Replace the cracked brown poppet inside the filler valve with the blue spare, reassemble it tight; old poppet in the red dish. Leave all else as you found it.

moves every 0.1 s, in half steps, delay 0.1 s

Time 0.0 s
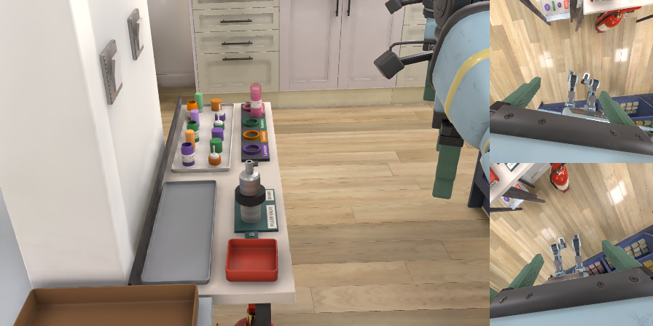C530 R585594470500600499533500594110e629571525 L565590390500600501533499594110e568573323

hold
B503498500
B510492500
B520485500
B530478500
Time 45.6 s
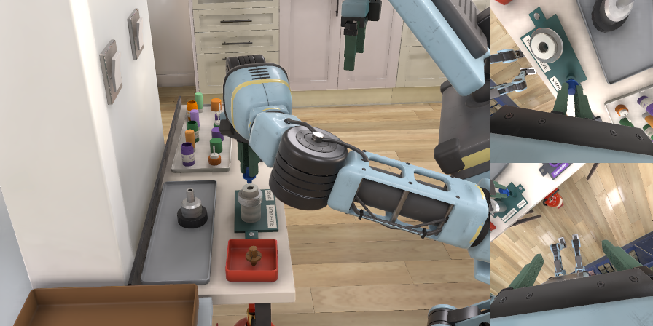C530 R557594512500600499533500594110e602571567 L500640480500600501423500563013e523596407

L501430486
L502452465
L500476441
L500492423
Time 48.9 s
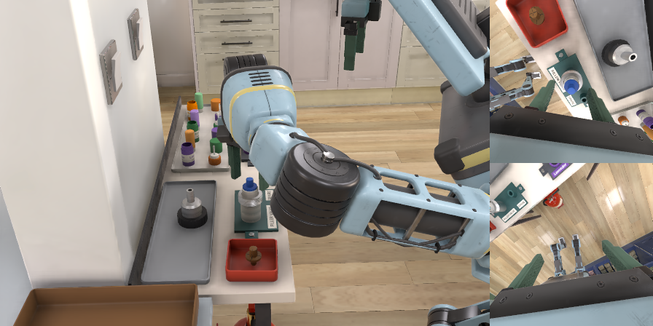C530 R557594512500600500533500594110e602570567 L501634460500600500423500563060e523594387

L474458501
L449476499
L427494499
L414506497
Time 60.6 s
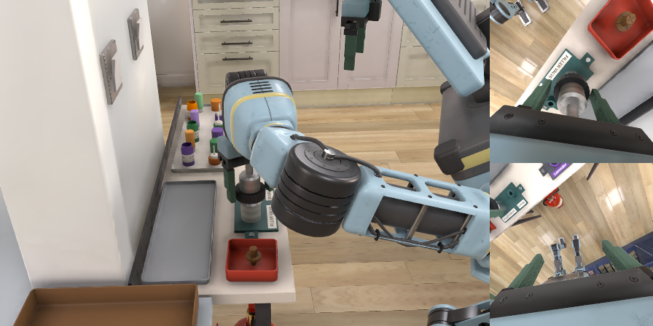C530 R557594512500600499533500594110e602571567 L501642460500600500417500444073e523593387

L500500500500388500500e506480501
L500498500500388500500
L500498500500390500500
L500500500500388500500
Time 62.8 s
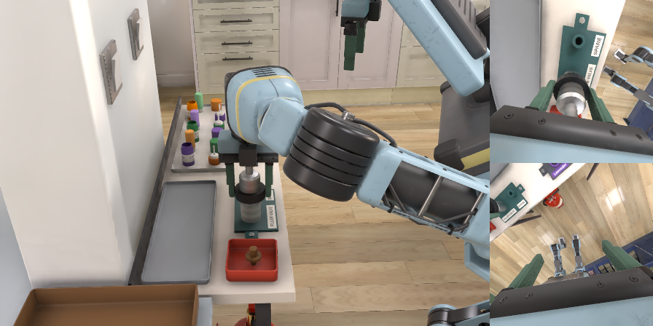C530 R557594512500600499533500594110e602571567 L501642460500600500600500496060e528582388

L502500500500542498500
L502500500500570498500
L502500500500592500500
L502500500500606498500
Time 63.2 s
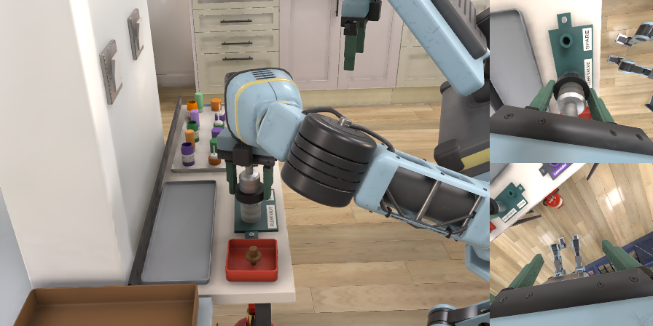C530 R557594512500600499533500594110e602571567 L501642460499600500592501460060e527583388

L502500500500610498500e494514499
L502500500500612498500
L502500500500610498500
L502500500500610498500
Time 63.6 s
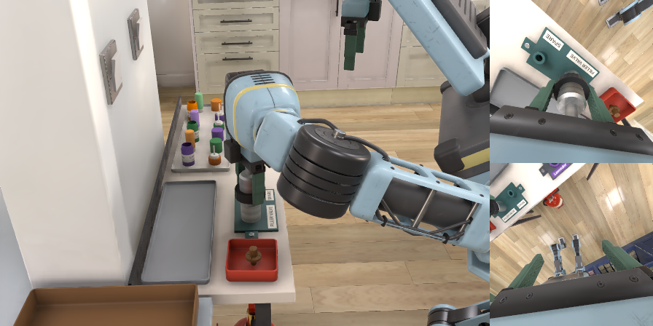C530 R557594512500600499533500594110e602570567 L501642460499600500535501406060e526587387

L502500500500610498500
L502500498500612498500e496510501
L502500498498612498500
L502500498498610498500
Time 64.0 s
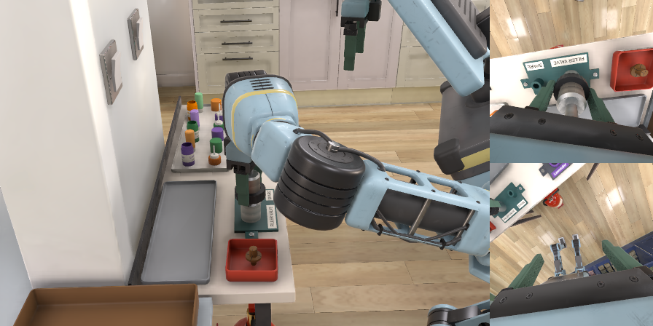C530 R557594512500600499533500594110e602571567 L501642460499600501455500410060e524591386

L502500498498610498500
L502500498498610498500
L502500498498610498500
L502500498498610500500e497508505
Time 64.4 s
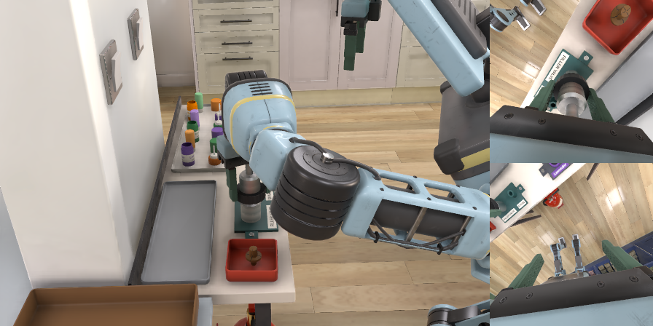C530 R557594512500600499533500594110e602571567 L501642460500600501402500480060e523595386

L502500498498612500500
L500500498498612500500
L500500498498610500500
L500500498498610500500e498506502
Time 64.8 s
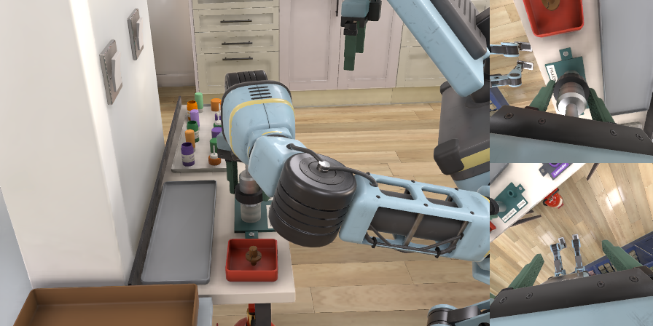C530 R557594512500600499533500594110e602571567 L501643460500600501413500550060e522597386

L500500498498610500500
L500500498498610500500
L500500500500610500500
L500500500500610500500
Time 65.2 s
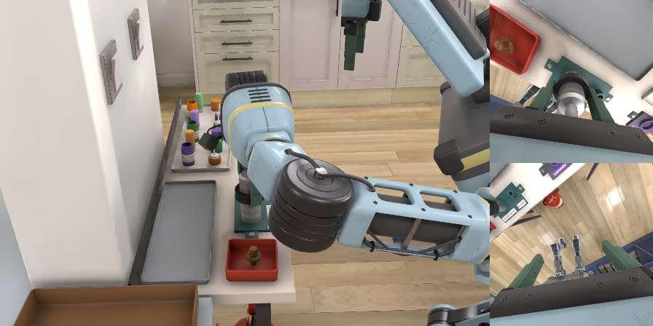C530 R557594512500600499533500594110e602571567 L501643460500600500486500599060e521600387

L500500500500610500500e498506502
L500500500500612500500
L500500500500612500500
L500500500500600500500
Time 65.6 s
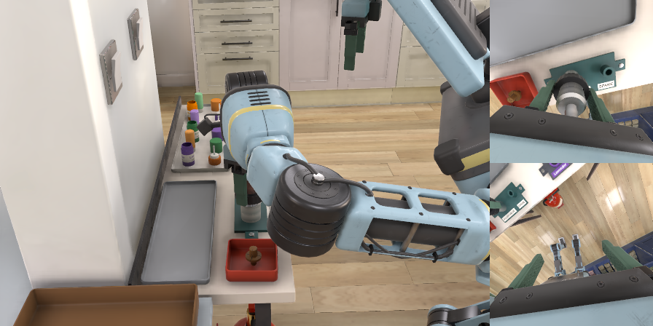C530 R557594512500600500533500594110e602571567 L501643460500600500555500584060e521602387

L500500500500584500500e500500500
L500498500500556500500
L500498500500526500500
hold
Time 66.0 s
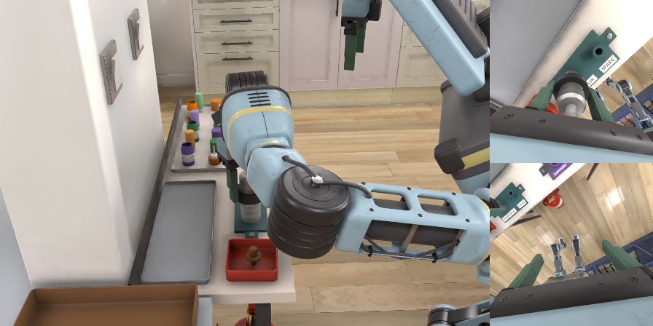C530 R557594512500600500533500594110e602570567 L501643460500600500589500545060e521603387

hold
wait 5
L502496500500500500513
hold
L500498500
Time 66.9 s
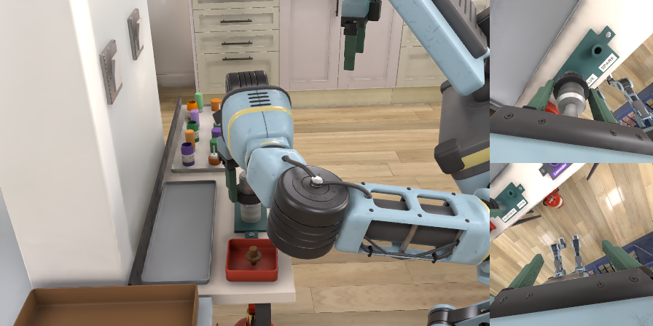C530 R557594512500600499533500594110e602570567 L501642460500600500590500544073e521602387

hold
L500502500500486500500
L500500500500460500500
L500500500500430500500
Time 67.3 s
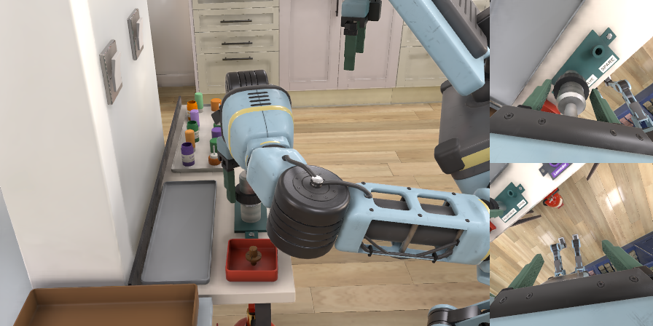C530 R557594512500600499533500594110e602570567 L501642460500600500586500551073e521602387

L500500500500406500500
L500500500500394500500
L500500500500390500500e502486502
L500500500500390500500
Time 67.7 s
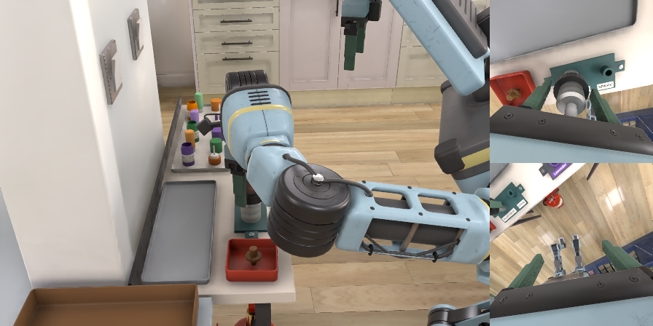C530 R557594512500600499533500594110e602571567 L501642460500600500524500597073e521601387

L502500500500390500500
L500500500500390500500
L500500500500390500500e504486497
L500500500500390500500
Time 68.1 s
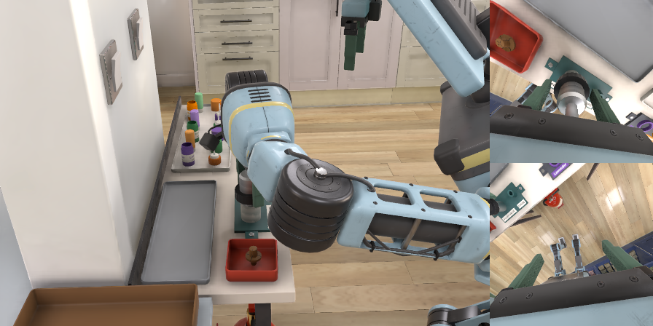C530 R557594512500600500533500594110e602571567 L501642460500600500446500584073e522599387

L500500500498390500500
L500500500498390500500
L500500500500390502500e505484495
L500500500500390502500
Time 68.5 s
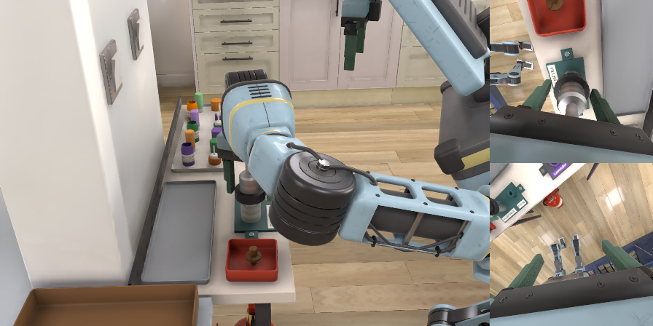C530 R557594512500600500533500594110e602570567 L501642460500600500404500528073e522597387

L500500498500390500500
L500500500500388500500
L500500500500388500500e506482499
L500498500500390500500
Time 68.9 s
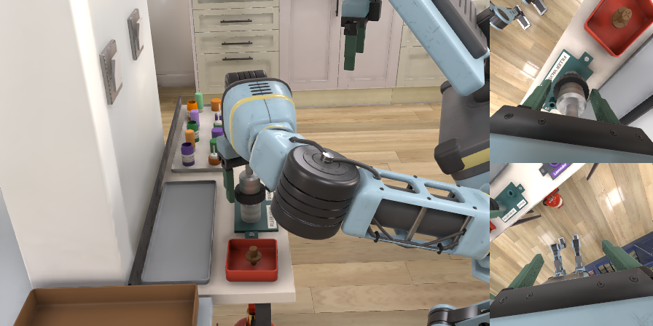C530 R557594512500600499533500594110e602571567 L501642460500600500420500440073e523593387

L500498500500390502500
L500500500498390500500
L500500500500390500500
L500502500500390500500e507480503
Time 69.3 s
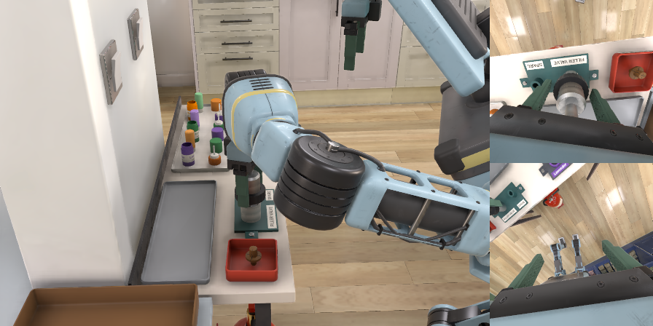C530 R557594512500600499533500594110e602571567 L501642460500600500488500401073e524590387

L500500500500390500500
L500500500500390502500
L500500498498390500500
L500500500500390500500
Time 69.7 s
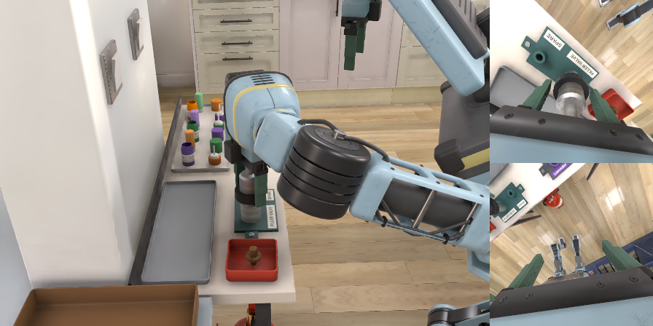C530 R557594512500600500533500594110e602571567 L501642460500600500564500423073e526586387

L500500500500388500500e509478504
L502500500500398500500
L500498500500418500500
L500500500500444500500
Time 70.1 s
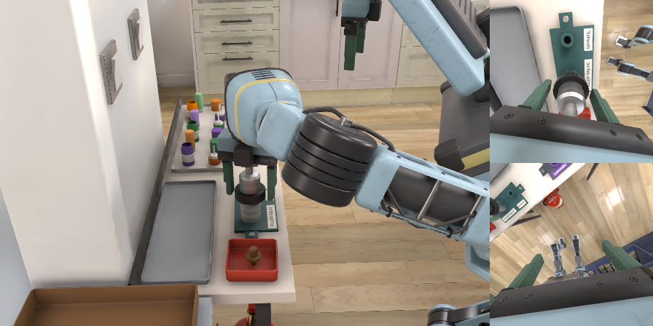C530 R557594512500600500533500594110e602571567 L501642460500600500599500485073e527583388

hold
L500500500500494500500
hold
hold
L500500500500500500460
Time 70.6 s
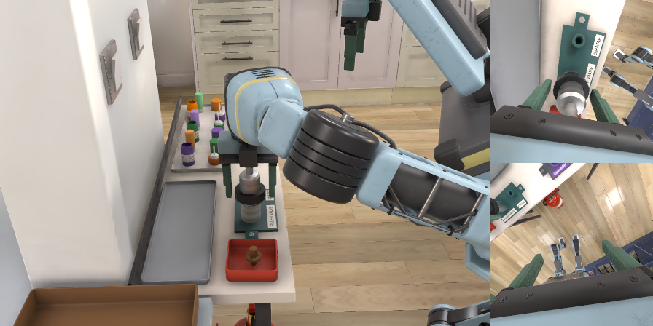C530 R557594512500600499533500594110e602571567 L501642460500600500600500497073e528582388

L500500500500500500460
L500500500500500500460
L502500500500502500490
L502500500500516500490
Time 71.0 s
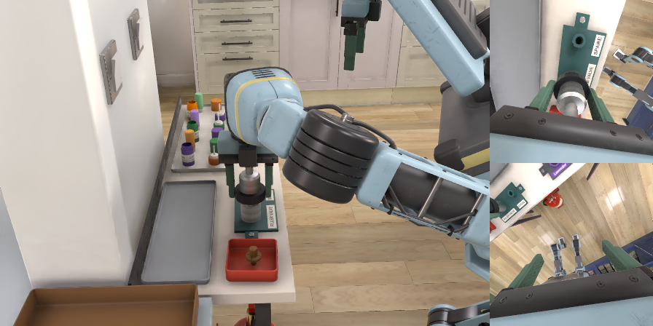C530 R557594512500600499533500594110e602571567 L501642460500600500600500497060e528582388

L502500500500540500490
L500500500500570500500
L500500500500594500500
L502500500500606500500
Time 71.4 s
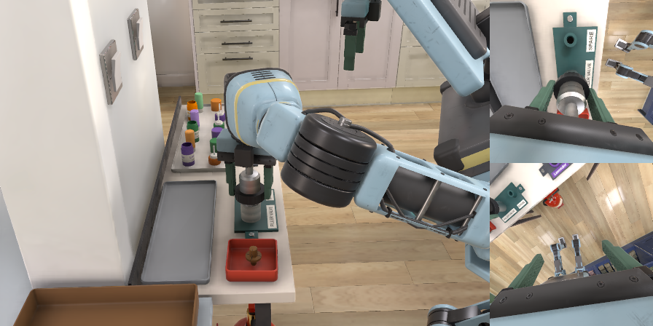C530 R557594512500600499533500594110e602571567 L501642460500600500592500461060e526585387

L502500500500610500500e494514499
L502500500500610500500
L502500500500610498500
L502500500500612498500
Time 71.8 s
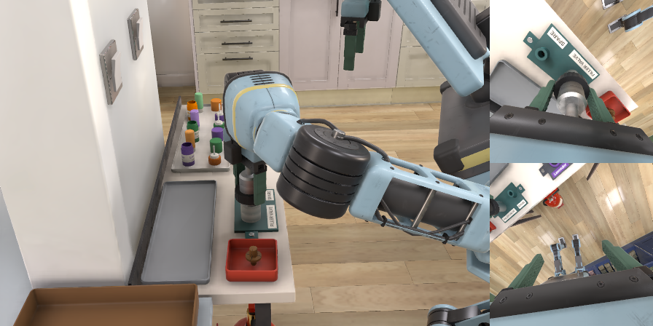C530 R557594512500600499533500594110e602571567 L500642460500600500536500407060e525589387

L502500500500612498500e496512499
L502500500500610498500
L502500500500610498500
L504500499500610498500
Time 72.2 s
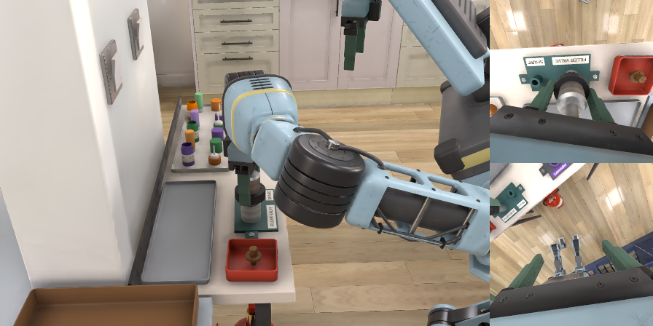C530 R557594512500600499533500594110e602570567 L500643460499600500456500410060e524592387

L504500499500610498500
L504500499500610498500e496510503
L502500498500612498500
L502500498498612498500
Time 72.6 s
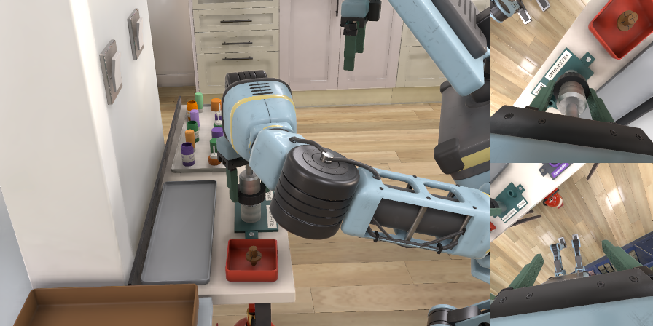C530 R557594512500600499533500594110e602571567 L501643460499600500408500460060e523594387

L502500498498610498500
L502500498500610498500
L502500498498612498500e498506502
L502500498498612500500
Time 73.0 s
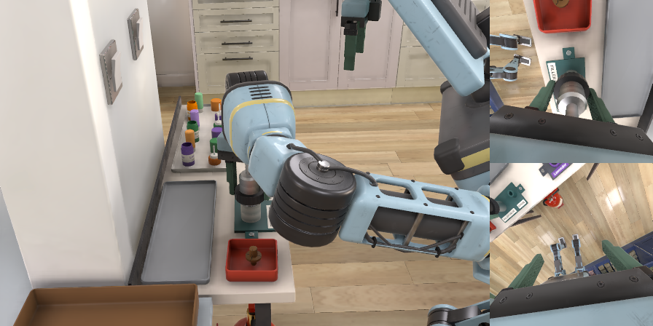C530 R557594512500600499533501594110e602571567 L501643460500600501413499549060e522598387

L502500498498610498500
L502500498498610498500
L500500498498610500500
L500500498498610500500e498506502
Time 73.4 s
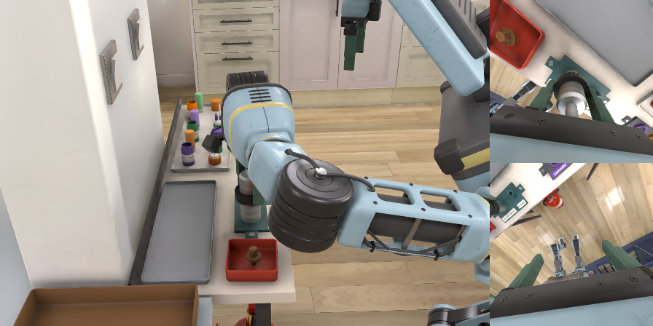C530 R557594512500600499533500594110e602571567 L501643460500600501466499594060e522600387

L500500498498610500500
L500500500498612500500
L500500500498612500500
L500500500498602500500e500500502
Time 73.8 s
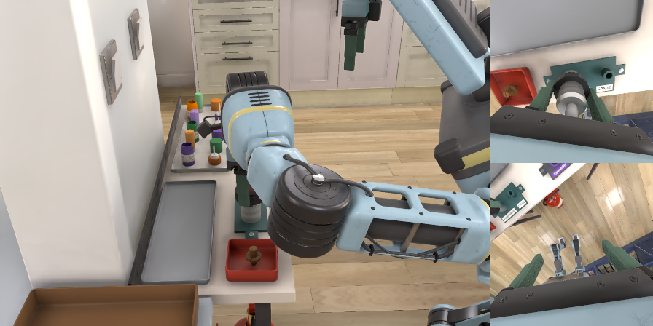C530 R557594512500600500533500594110e602570567 L501643460500600501545500589060e521602387

L500500500498584500500
L500500500498556500500
L500500500500526500500
hold
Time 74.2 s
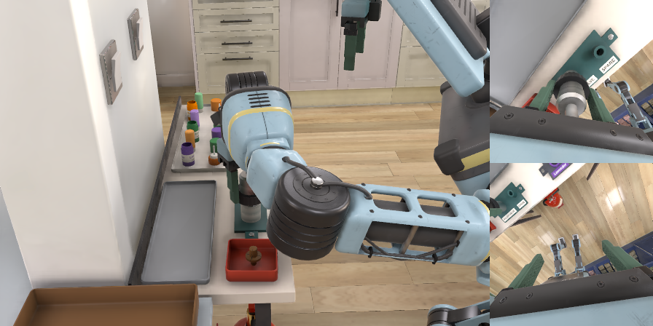C530 R557594512500600499533500594110e602571567 L501643460500600500589500545060e521603387

hold
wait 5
L502502502498500500513
hold
hold
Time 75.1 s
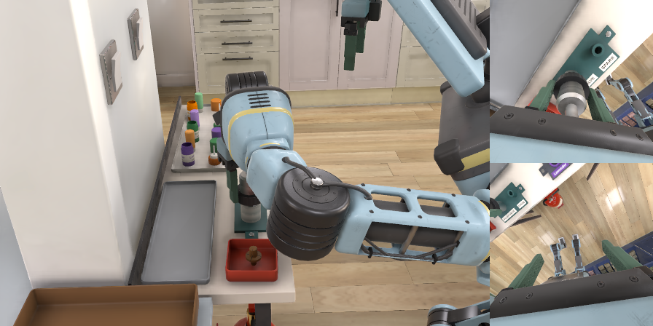C530 R557594512500600500533500594110e602571567 L501643460500600500590500544070e521603387

hold
L500500498500486500500
L498498498500460500500
L498498500500430500500
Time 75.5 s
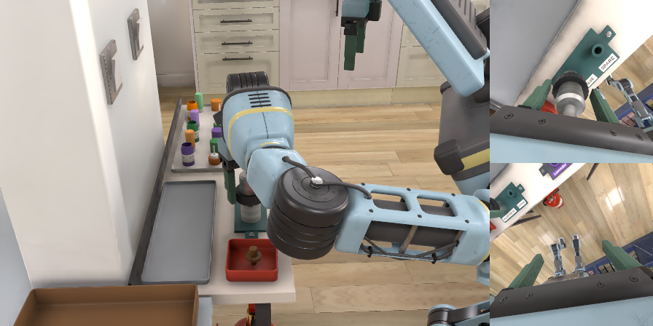C530 R557594512500600499533500594110e602571567 L501643460500600500586500551073e521603387

L500500502500406500500
L500500500500394502500
L500500500500392502500e503488495
L500500500500390500500
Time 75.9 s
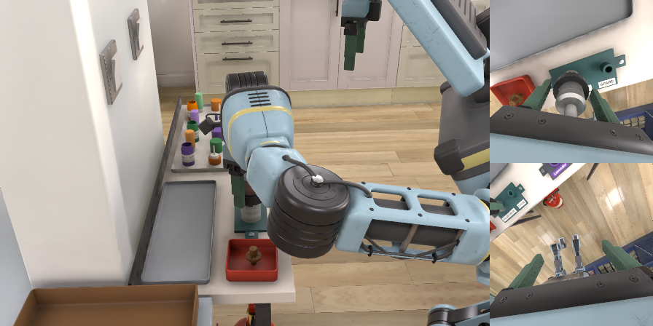C530 R557594512500600499533500594110e602571567 L501643460500600500533500594073e521601387

L500500500500390500500
L500500500500390500500
L500498500500390500500e504486497
L500498500500388500500
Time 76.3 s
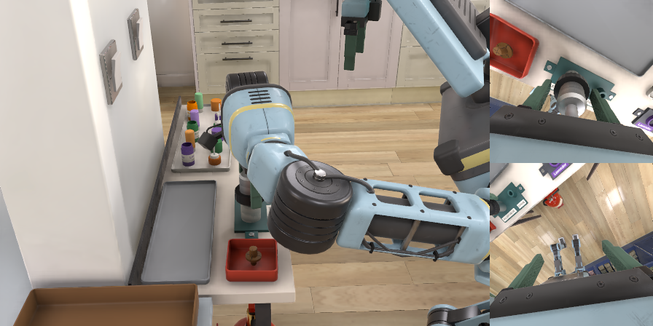C530 R557594512500600499533500594110e602571567 L501643460500600500464500593073e521600387

L500500500500388500500
L500502500500390500500e504488497
L500500500500390502500
L500498500500390502500
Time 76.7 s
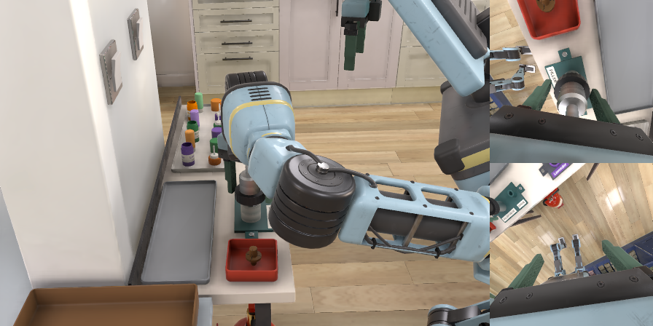C530 R557594512500600500533500594110e602571567 L501643460500600500404500528073e522597387

L500500500500390500500
L500500500500390500500e504484501
L500500500500390500500
L500498500500390500500
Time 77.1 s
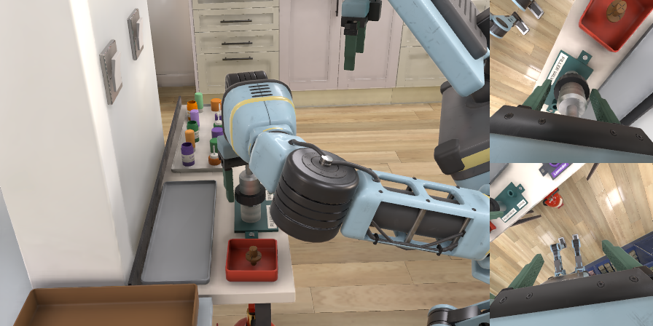C530 R557594512500600499533500594110e602571567 L501643460500600500409500458073e523595387

L500500500500390500500
L500500500498390500500e507480503
L500500500498390500500
L500498500500390502500
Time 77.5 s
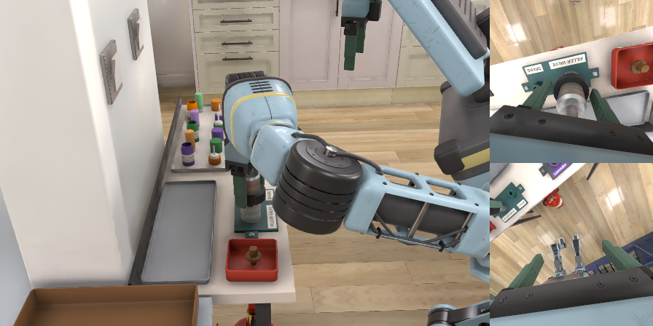C530 R557594512500600500533500594110e602571567 L501643460500600500478500403073e524590387

L500500500500390500500
L500500500500390500500e507482503
L500500500500390500500
L500498500500388500500
